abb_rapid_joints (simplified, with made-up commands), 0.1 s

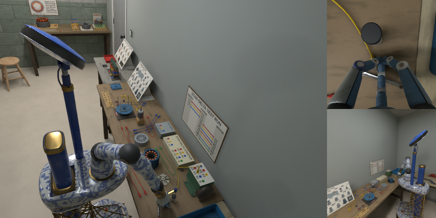R joints 71 45 27 122 -44 4 110, 401 -275 17, 34 0 -94, -47 -87 -17, 0, tips 0 -7 147, 6 4 147, -7 4 147. Torso joints 584. Base. Camera -32 -887 1302, 37 72 -59, 92 -38 11
MoveAbsJ [70.6,45.2,27.0,122.4,-43.8,4.4,110.1], v10, fine, tool0;
g_MoveTo 0.0;
Set_thumb [0.0,-7.1,146.8];
Set_index [6.2,3.9,147.1];
Set_middle [-6.8,4.0,146.8];
Set_torso [584.3];
Set_base [0.0,0.0,0.0];

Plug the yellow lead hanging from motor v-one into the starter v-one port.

MoveAbsJ [66.9,43.6,24.2,124.8,-42.8,1.8,111.4], v150, fine, tool0;
g_MoveTo 0.4;
Set_thumb [0.0,-3.2,145.0];
Set_index [1.2,0.6,144.5];
Set_middle [-1.5,1.3,144.2];
